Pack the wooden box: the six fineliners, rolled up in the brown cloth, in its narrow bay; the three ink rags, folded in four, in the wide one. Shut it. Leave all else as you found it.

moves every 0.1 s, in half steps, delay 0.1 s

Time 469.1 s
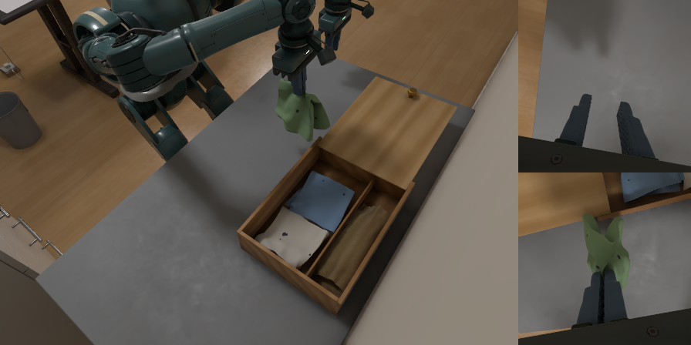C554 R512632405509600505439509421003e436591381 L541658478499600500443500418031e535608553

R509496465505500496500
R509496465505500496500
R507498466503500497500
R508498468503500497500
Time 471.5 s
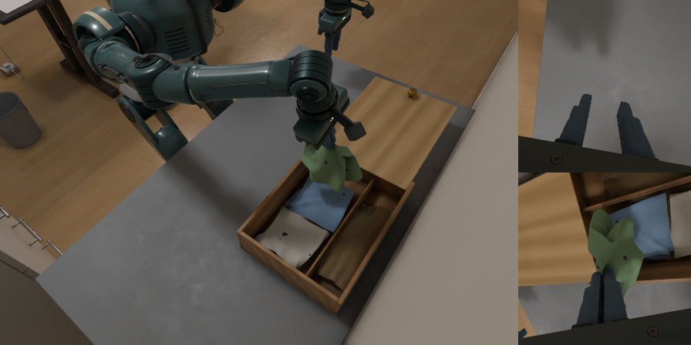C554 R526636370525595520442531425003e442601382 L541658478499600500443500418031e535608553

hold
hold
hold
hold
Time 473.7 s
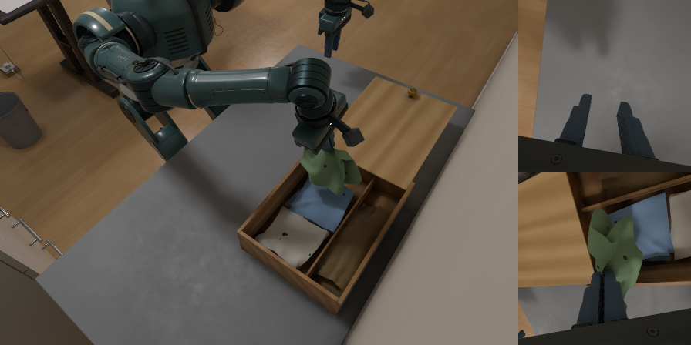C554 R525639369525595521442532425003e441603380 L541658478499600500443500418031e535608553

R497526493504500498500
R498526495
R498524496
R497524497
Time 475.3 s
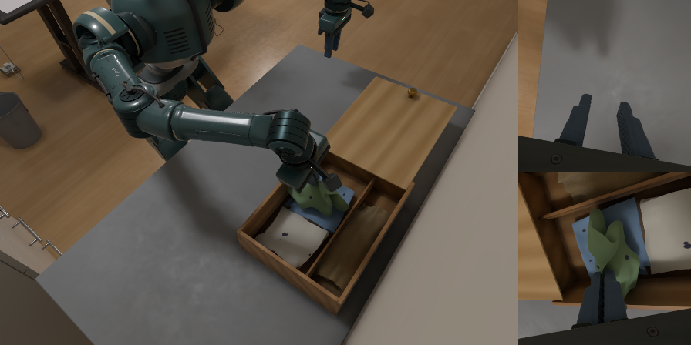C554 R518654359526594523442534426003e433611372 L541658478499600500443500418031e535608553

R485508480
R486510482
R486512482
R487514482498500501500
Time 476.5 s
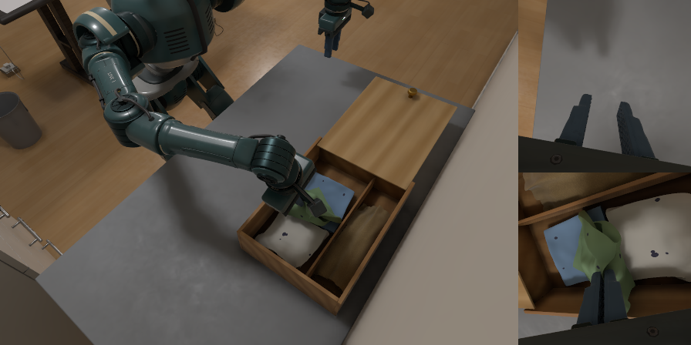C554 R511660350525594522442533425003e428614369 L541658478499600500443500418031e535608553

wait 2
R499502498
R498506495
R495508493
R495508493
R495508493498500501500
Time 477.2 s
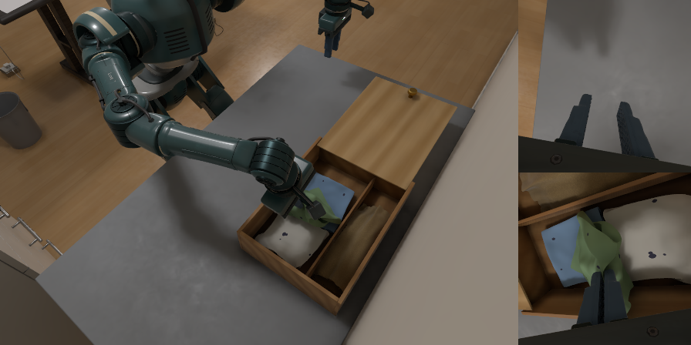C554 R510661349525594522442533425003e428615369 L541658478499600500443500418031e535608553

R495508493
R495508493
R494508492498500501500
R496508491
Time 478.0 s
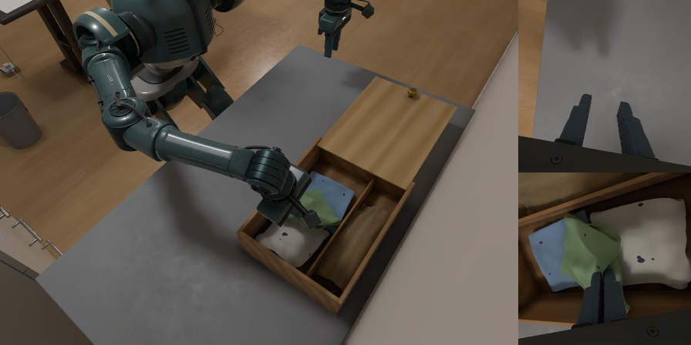C554 R508664346525595520442531425003e427616368 L541658478499600500443500418031e535608553

R495508493
R494508492499500503500
R494508492
R495508493
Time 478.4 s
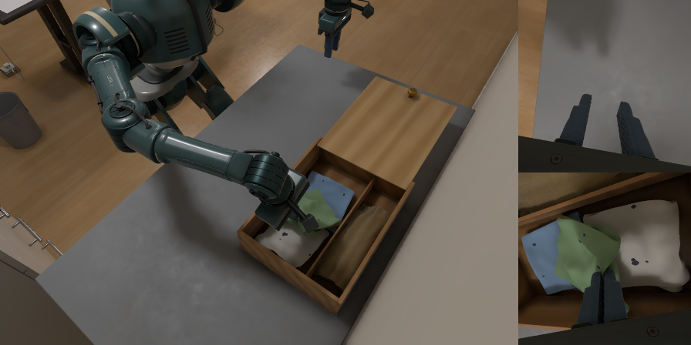C554 R507666344524595519441530425003e427617368 L541658478499600500443500418031e535608553

R495508493
R497508493498502501500
R497508493
R495508493498500501500
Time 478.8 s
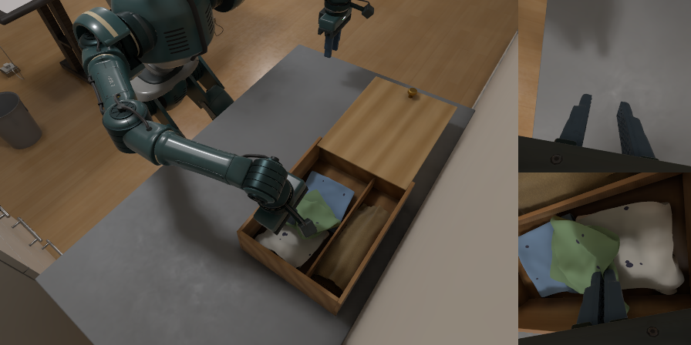C554 R506668343523596518441529425003e426617368 L541658478499600500443500418031e535608553

R494510492
R494510492498500501500
R494508492
R495508493498500501500
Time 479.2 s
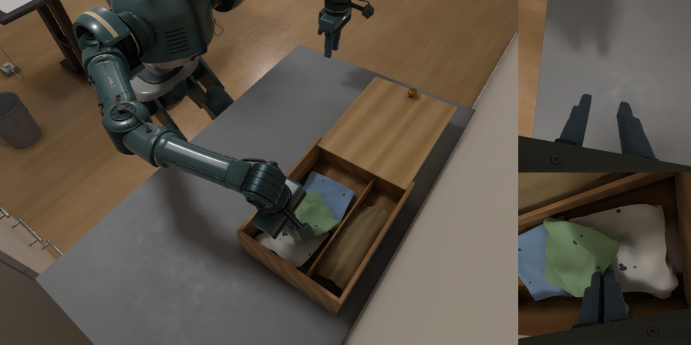C554 R505670341522596517441527424003e426618368 L541658478499600500443500418031e535608553

R495508493
R495510493499500503500
R495508493
R496508495498500501500
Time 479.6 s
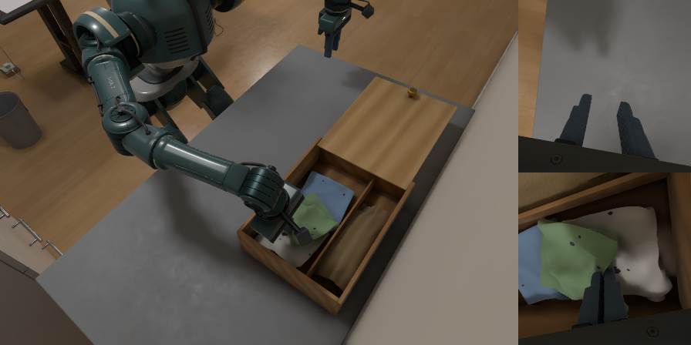C554 R504672340522596516440526424003e426619368 L541658478499600500443500418031e535608553

R495508493498500501500
R495508493
R496506495
R498506495498500501500
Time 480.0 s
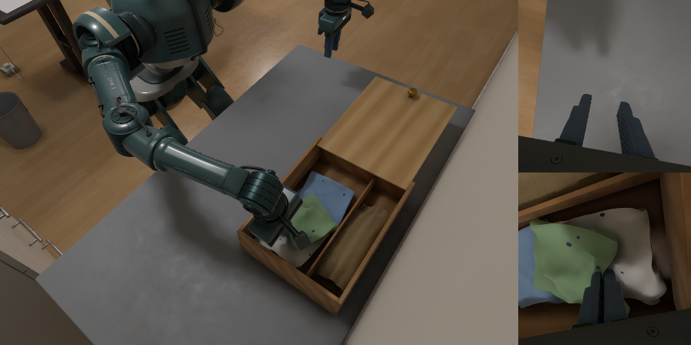C554 R503674339521597515440525424003e426620368 L541658478499600500443500418031e535608553

R498504496
hold
hold
R500500500500500500517
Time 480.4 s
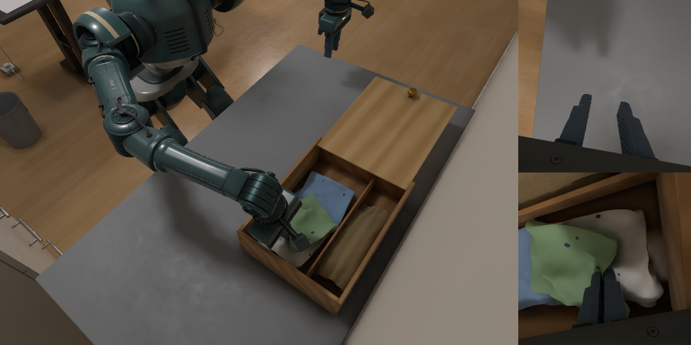C554 R502674338520597515440524424003e426620368 L541658478499600500443500418031e535608553

R500498500
hold
hold
hold
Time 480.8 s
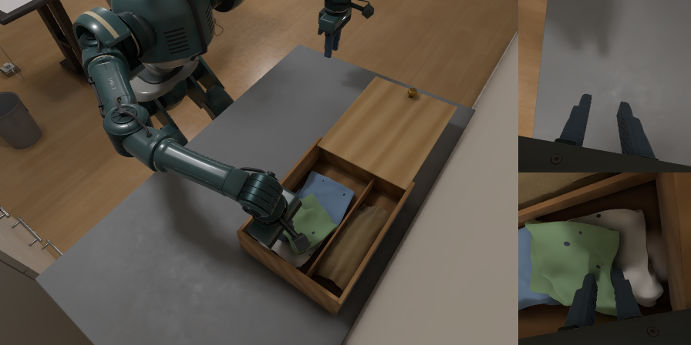C554 R502674338520597515440524424020e426620368 L541658478499600500443500418031e535608553

R500498500
hold
R500496500
hold
hold
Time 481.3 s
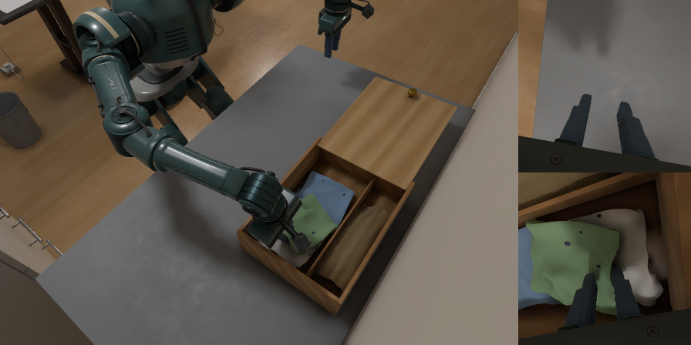C554 R502674338520597515440524424020e426620368 L541658478499600500443500418031e535608553

R500498500
hold
hold
hold
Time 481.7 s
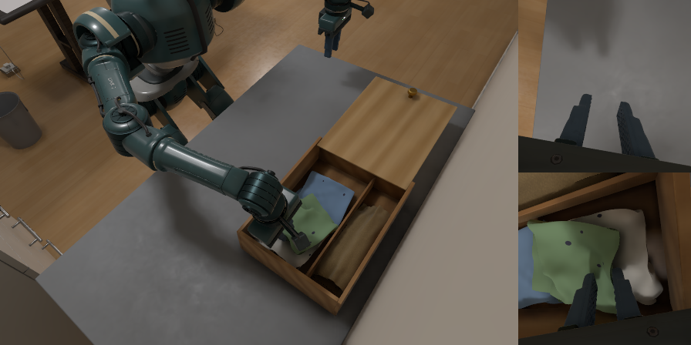C554 R502673338520597515440524424020e426619368 L541658478499600500443500418031e535608553

R500492500
R499484498
R499472498
R499466498
R500462500
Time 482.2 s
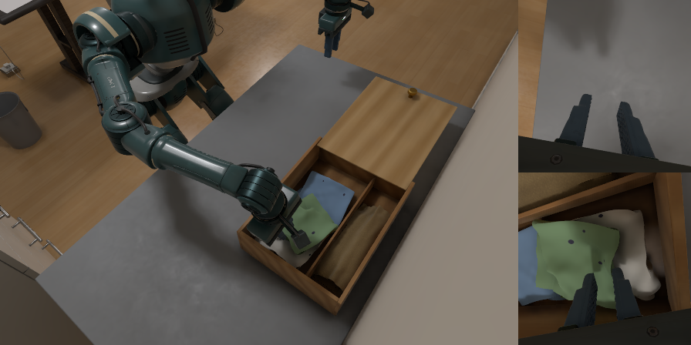C554 R502670338520597515440524424020e426618368 L541658478499600500443500418031e535608553

R501462502
R502464505
R505464507
R505464507
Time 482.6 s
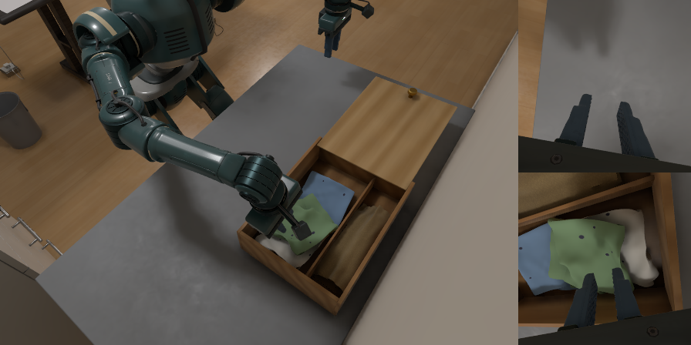C554 R502662338520597515440524424020e426614368 L541658478499600500443500418031e535608553

R505464507
R506462508
R506464508
R505468507
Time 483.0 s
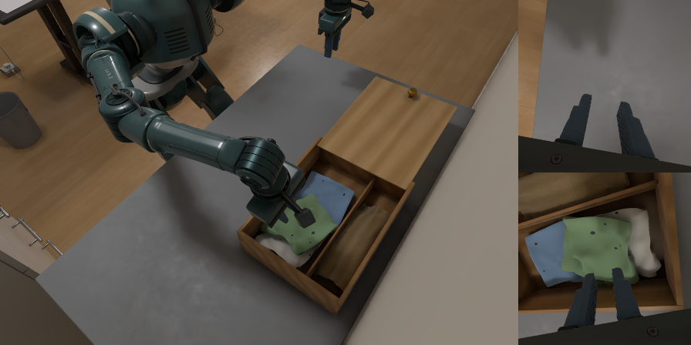C554 R503654340520597515440524424020e428610370 L541658478499600500443500418031e535608553

R502474505
R502480504
R503484503
hold
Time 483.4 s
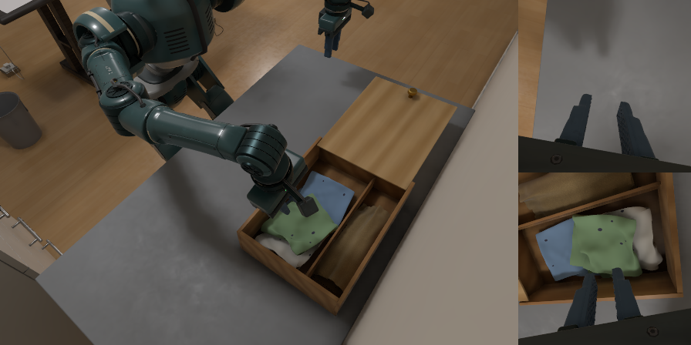C554 R504648341520597515440524424020e429607371 L541658478499600500443500418031e535608553

hold
hold
hold
R496494502497500499500 L509494491498500496516
R493488505492500497500e468484486 L522488480494504492500
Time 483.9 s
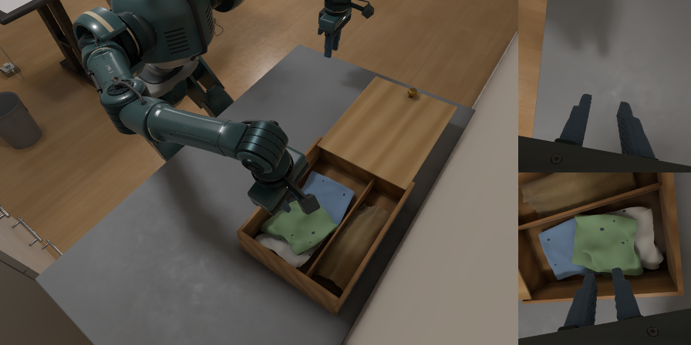C554 R504647341520597515440524424020e429607371 L541658478499600500443500418031e535608553

R490482507485500496500 L536480467490506487500
R487476510482502495500 L546474460487508482500
R487474510482502495500 L547472457486508482500
R487474510482502493500 L549470457486508482500
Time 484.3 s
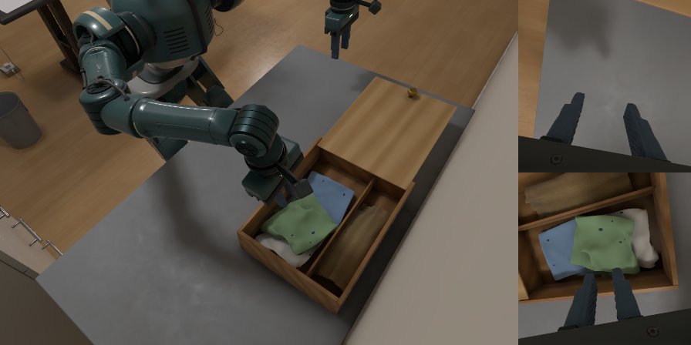C554 R503643342523597505440518422020e421603368 L548654472508599493440500420047e536606550

R487476510482502493500 L549472457485508480500
R485478511482502493500 L548474455485510480500
R488478512482502493500 L548480455486510482500
R488482512483502492500 L549486457486508482500
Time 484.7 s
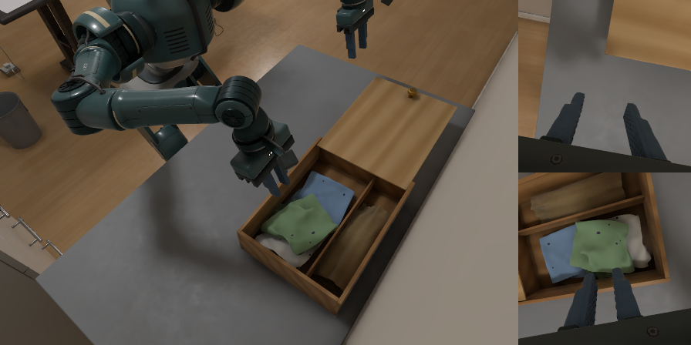C554 R500638345528595491440510421020e411600365 L558648462521596481434500424047e536605546

R488486512484500489500 L547492457484508483500
R488486512485500487500 L546496456484510483500e502502490
R488486512485502487500 L546500456484510483500
R488488512485502487500 L547502457482508484500
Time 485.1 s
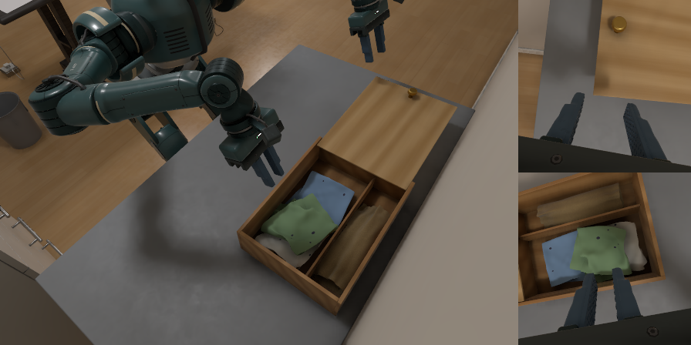C554 R497634347536591479440506420020e403599364 L568646453530590469429500429047e537606543

R488488512485502487500 L547504457482508484500
R488488512486502489500 L545502458482510484500
R490490511486500489500 L539502461485510485500
R491492510489500490500 L532502468488506488500
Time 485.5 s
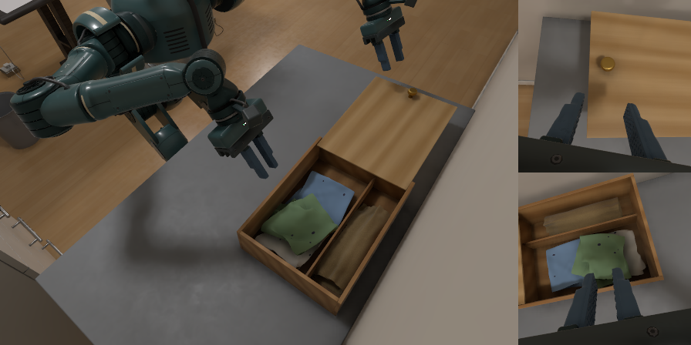C554 R494632350544584469439503421020e395599363 L578646443538581456425500434047e538609540

R492492508492502492500 L524502476490504491500
R495494504494500496500 L517502484492504492500
R498498501497500497500 L509500491
L503498497
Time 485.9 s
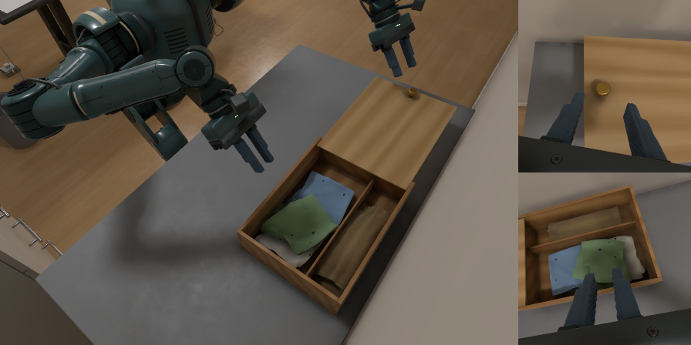C554 R493630352549579463439501421020e391600363 L584646438542575449422500437047e539611538

hold
hold
L503508497
L505516491
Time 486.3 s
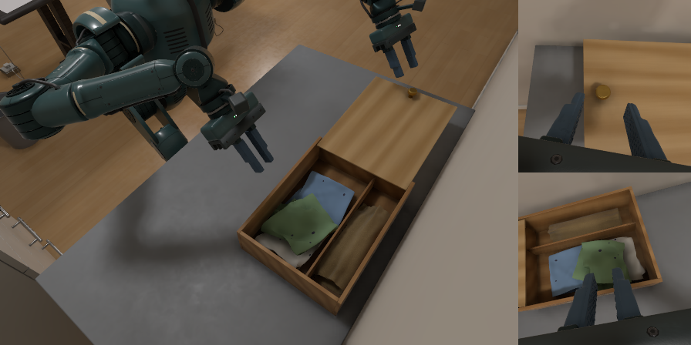C554 R493630352549579463439501421020e391600363 L584646437542574448422501437047e539611537

L507522486
L509524485498500501500
L508526483
L507524486
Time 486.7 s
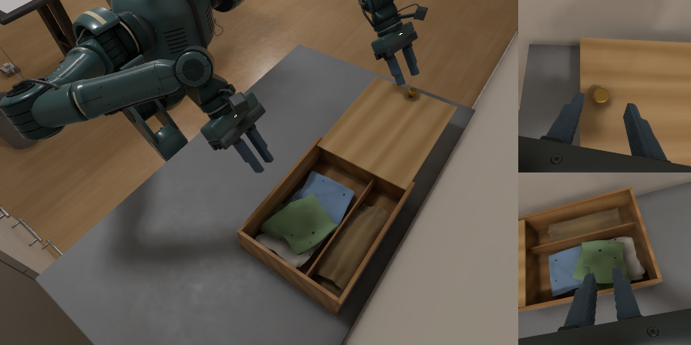C554 R493630352549579463439501421020e391600363 L586651434542574448422500437047e539613535

L505520487
L504514489
L502508495
L502504499
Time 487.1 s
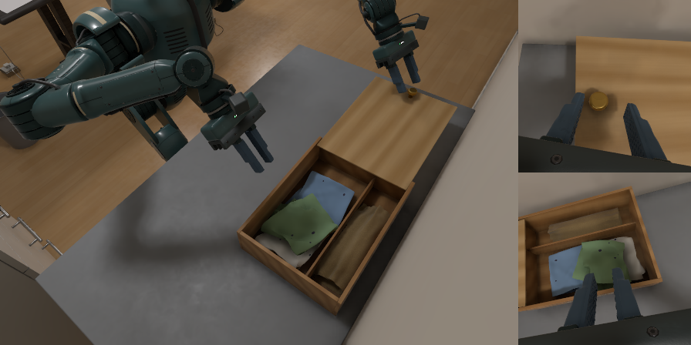C554 R493630352549579463439501421020e391600363 L587655432542574447422500438047e540615532

hold
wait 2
L502504499
L503506497
L502508495
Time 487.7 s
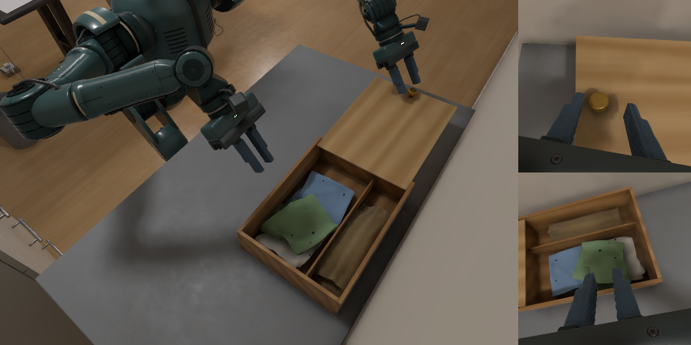C554 R493630352549579463439501421020e391600363 L587655432542574447422500437047e540615531

L502510495e499494494
L504510494e499496494
L504508494500502500500
L505510496
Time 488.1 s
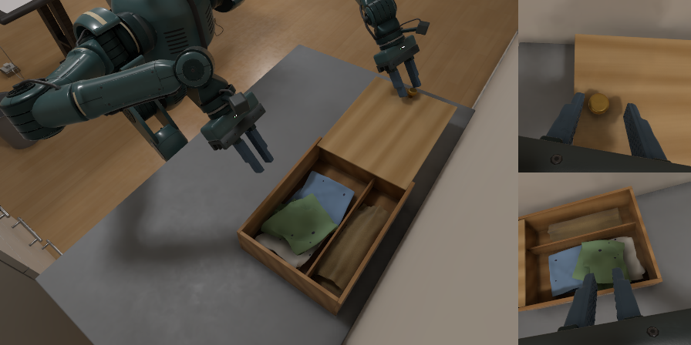C554 R493630352549579463439501421020e391600363 L588657430542574447422500437047e540615530

L505510496
L504510494
L502508495
L503506497
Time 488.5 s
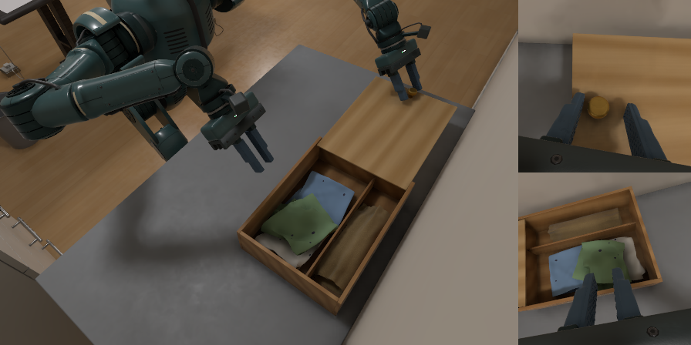C554 R493630352549579463439501421020e391600363 L589660429541574447421500438047e540616528

L502504499
hold
hold
L500500500501500502494
